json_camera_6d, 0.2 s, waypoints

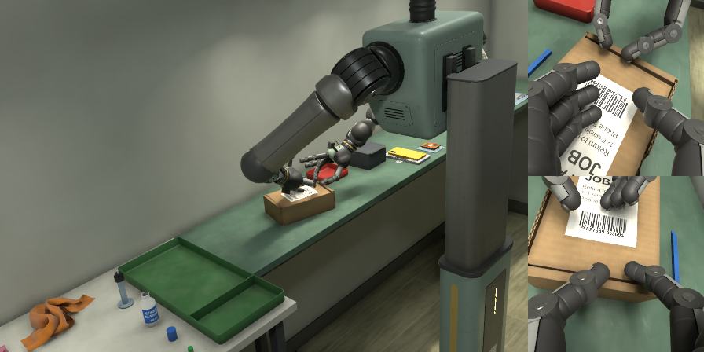R 207 13 2060, -66 75 1, -59 -52 62, 13, tips 0 -15 144, 23 102 129, 0 15 147, -23 103 129. L 153 30 2002, 60 19 78, 78 9 -62, 29, tips 0 24 145, 23 -22 146, 0 -22 146, -23 -20 146. Base. Camera 1798, -11 -91 -40
{"right": {"position": [0.207, 0.013, 2.060], "rotation": [-0.474, -0.402, -0.783, -0.587, -0.519, 0.622], "gripper": 0.013, "thumb": [0.000, -0.015, 0.144], "index": [0.023, 0.102, 0.129], "middle": [0.000, 0.015, 0.147], "ring": [-0.023, 0.103, 0.129]}, "left": {"position": [0.153, 0.030, 2.002], "rotation": [0.187, -0.978, 0.091, 0.776, 0.090, -0.625], "gripper": 0.029, "thumb": [0.000, 0.024, 0.145], "index": [0.023, -0.022, 0.146], "middle": [0.000, -0.022, 0.146], "ring": [-0.023, -0.020, 0.146]}, "base": [0.000, 0.000, 0.000]}

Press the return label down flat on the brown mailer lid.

{"right": {"position": [0.208, 0.018, 2.063], "rotation": [-0.479, -0.395, -0.784, -0.588, -0.519, 0.620], "gripper": 0.017, "thumb": [0.000, -0.020, 0.146], "index": [0.023, 0.102, 0.129], "middle": [0.000, 0.015, 0.147], "ring": [-0.023, 0.103, 0.129]}, "left": {"position": [0.130, 0.040, 1.995], "rotation": [0.186, -0.977, 0.100, 0.777, 0.084, -0.624], "gripper": 0.029, "thumb": [0.000, 0.025, 0.145], "index": [0.023, -0.023, 0.146], "middle": [0.000, -0.023, 0.146], "ring": [-0.023, -0.024, 0.147]}, "base": [0.000, 0.000, 0.000]}
